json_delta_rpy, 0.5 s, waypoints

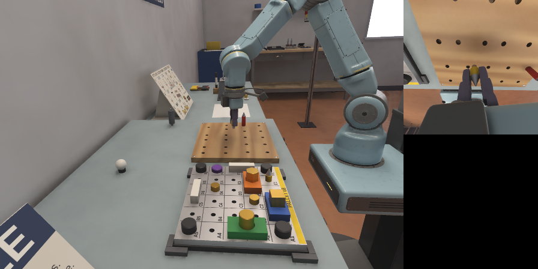R 483 42 79, 0 -1 -100, 27 -96 1, 14. Base. Camera 489 820 359, 13 -92 -38, -99 -12 -5

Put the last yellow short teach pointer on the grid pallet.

{"arm": {"position": {"x": 0.3, "y": 196.4, "z": -1.7}, "rotation": {"roll": 0.3, "pitch": 0.0, "yaw": 12.1}, "grip": 0.01}, "base": {"forward": 0.0, "left": -0.1, "turn_left": 0.0}}
